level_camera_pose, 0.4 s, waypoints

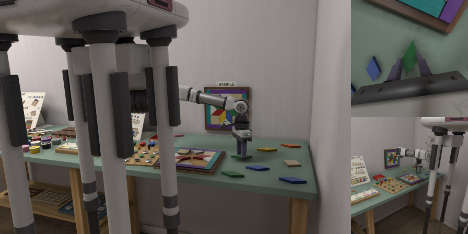R 286 448 1215, 0 100 -1, -18 1 98, 37. Base. Camera 479, -1 21 98, 100 4 0
R571612554500600499482501598037 B500500500

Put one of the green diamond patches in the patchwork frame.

R559600556500600499498501600033
